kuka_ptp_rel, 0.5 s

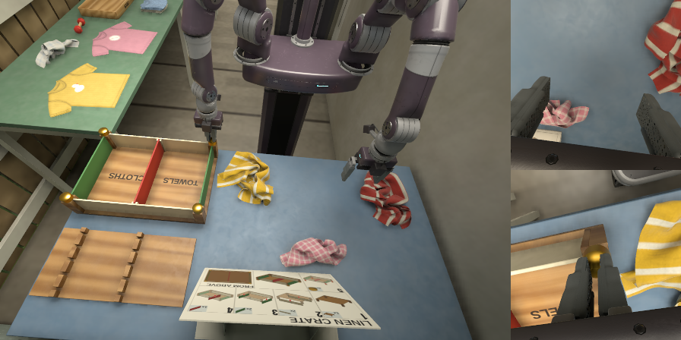R joints 34 14 65 99 9 1 -41, 260 -323 927, -1 1 -100, 4 100 1, 12. L joints 1 27 34 89 0 30 -1, 454 196 1022, 0 0 -100, 0 100 0, 94. Torso joints 850. Base. Camera 877 -158 1644, -56 2 -83, -6 100 6

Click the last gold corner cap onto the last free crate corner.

R: PTP_REL {A1 0.11, A2 0.38, A3 1.64, A4 -1.88, A5 0.32, A6 -0.10, A7 -0.43}
L: PTP_REL {A1 -0.07, A2 0.08, A3 -0.04, A4 -0.09, A5 -0.05, A6 0.07, A7 0.12}
